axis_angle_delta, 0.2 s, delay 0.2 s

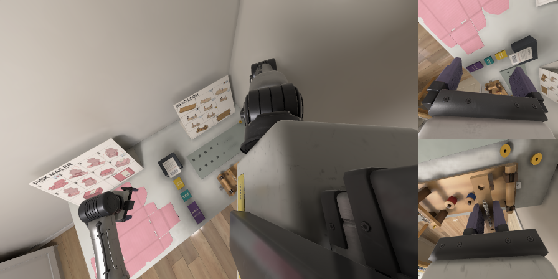R -125 -305 150, 0 0 -100, -78 -62 0, 21. L 497 4 328, 0 0 -100, 0 -100 0, 94. Base. Head -86 69. Camera 164 -56 976, 3 -36 -93, -100 -7 0

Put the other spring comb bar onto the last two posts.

right position: -2.3 2.0 -2.4; rotation: -0.74 0.60 0.32 0.1; gripper: 0.0
left position: 0.0 0.0 0.0
